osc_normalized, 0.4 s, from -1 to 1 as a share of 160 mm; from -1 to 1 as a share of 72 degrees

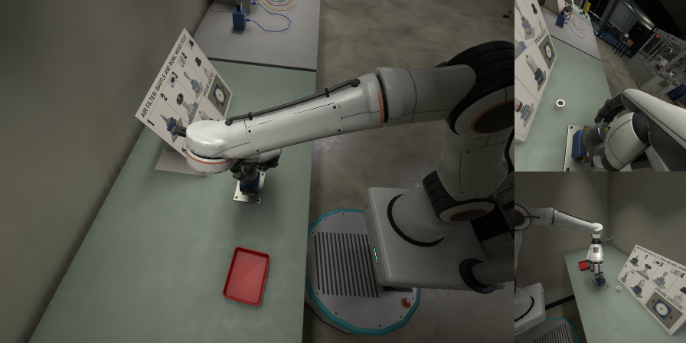R 576 -89 115, 0 -1 -100, -57 -82 0, 52, tips 22 30 177, 34 103 178, 9 103 178, -14 57 93, -30 55 84. Base. Camera 543 301 722, 2 -53 -85, -100 -5 1

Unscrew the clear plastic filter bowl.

[0.001, 0.006, 0.002, -0.006, 0.001, -0.640, 0.25, 0.000, 0.000, 0.000, 0.000, 0.000, 0.000, 0.000, 0.000, 0.000, 0.000, 0.000, 0.000, 0.000, 0.000, 0.000, 0.000, 0.000, 0.000]
